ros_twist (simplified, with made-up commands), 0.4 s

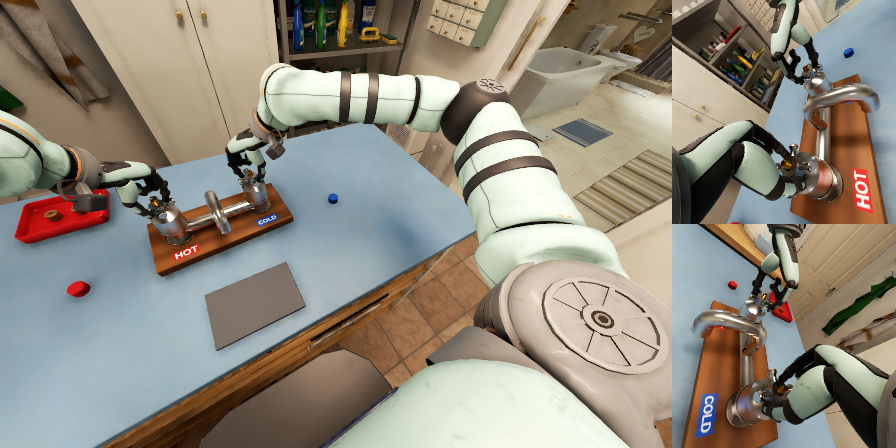R 558 -89 126, 0 1 -100, 65 76 0, 19, tips 13 18 105, 13 60 105, 5 38 53. L 549 89 125, 0 0 -100, -75 66 1, 19, tips 13 -18 105, 13 -60 106, 5 -38 53. Base. Camera 149 -41 466, 49 -36 -79, -49 -87 8

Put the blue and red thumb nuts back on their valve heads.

right_twist: {linear: {x: -0.001, y: 0.001, z: 0.043}, angular: {x: 0.00, y: 0.01, z: -0.01}}
right_gripper: {position: 0.026}
right_thumb: {thumb_x: 0.000, thumb_y: -0.003, thumb_z: 0.000}
right_index: {index_x: 0.000, index_y: 0.004, index_z: 0.000}
right_middle: {middle_x: 0.000, middle_y: -0.002, middle_z: 0.013}
left_twist: {linear: {x: -0.001, y: 0.000, z: 0.043}, angular: {x: 0.00, y: 0.00, z: -0.01}}
left_gripper: {position: 0.026}
left_thumb: {thumb_x: 0.000, thumb_y: 0.003, thumb_z: 0.000}
left_index: {index_x: 0.000, index_y: -0.004, index_z: 0.000}
left_middle: {middle_x: 0.000, middle_y: 0.002, middle_z: 0.013}
cmd_vel: {linear: {x: 0.000, y: 0.000}, angular: {z: 0.000}}
